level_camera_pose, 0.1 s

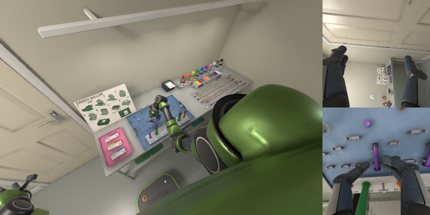R -58 837 514, 0 100 -1, 83 0 55, 29, tips 0 -24 145, 12 23 147, -12 23 147. L -642 511 24, -92 0 39, 0 100 0, 126, tips 0 75 145, 12 -74 147, -12 -74 147. Base. Head -33 52. Camera 899, 0 78 62, 100 0 0
R486709378500600499583500555029t500500500i500500500m500500500 L340628256408500539500600500126t500500500i500500500m500500500 B500500500 E500500

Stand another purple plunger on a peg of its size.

R486710378500600500583500556025t500503501i500495500m500496500
